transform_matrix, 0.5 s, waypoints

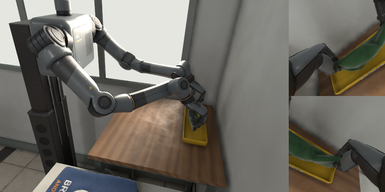R 696 -86 106, 2 4 -100, 98 -18 2, 0, tips 15 35 123, 24 50 125, 6 47 125, -13 47 121. L 722 117 103, 1 -4 -100, -98 19 -2, 0, tips 16 -35 124, 24 -51 125, 6 -47 124, -13 -48 121. Base. Camera 495 -880 651, -7 88 -47, 99 10 5
right matrix: 0.175 0.984 0.023 0.696 0.984 -0.176 0.037 -0.086 0.041 0.016 -0.999 0.106; gripper: 0.000; thumb: 0.015 0.035 0.123; index: 0.024 0.050 0.125; middle: 0.006 0.047 0.125; ring: -0.013 0.047 0.121
left matrix: -0.195 -0.981 0.011 0.722 -0.980 0.195 -0.039 0.117 0.036 -0.019 -0.999 0.103; gripper: 0.000; thumb: 0.016 -0.035 0.124; index: 0.024 -0.051 0.125; middle: 0.006 -0.047 0.124; ring: -0.013 -0.048 0.121
base: 0.000 0.000 0.000

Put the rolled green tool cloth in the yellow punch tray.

right matrix: 0.174 0.984 0.031 0.727 0.984 -0.175 0.038 -0.068 0.043 0.024 -0.999 0.073; thumb: 0.020 0.059 0.113; index: 0.022 0.032 0.117; middle: 0.006 0.040 0.121; ring: -0.012 0.047 0.121
left matrix: -0.194 -0.981 0.017 0.750 -0.981 0.194 -0.031 0.136 0.027 -0.022 -0.999 0.071; thumb: 0.020 -0.063 0.113; index: 0.023 -0.033 0.117; middle: 0.006 -0.040 0.121
